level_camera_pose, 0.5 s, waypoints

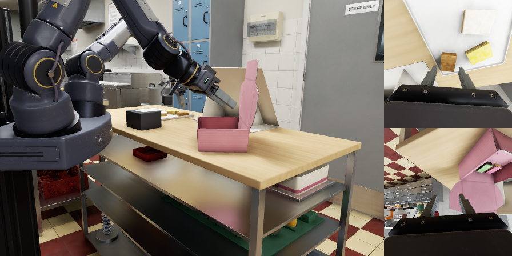R 94 92 794, 76 58 31, -38 1 92, 53. L -51 202 1569, 22 97 8, -32 0 95, 53. Base. Camera 1103, 0 20 98, 100 -1 0
R523523448576558531462501592053 L487550642522597508468500595053 B500500500

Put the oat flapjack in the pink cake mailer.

L488559642
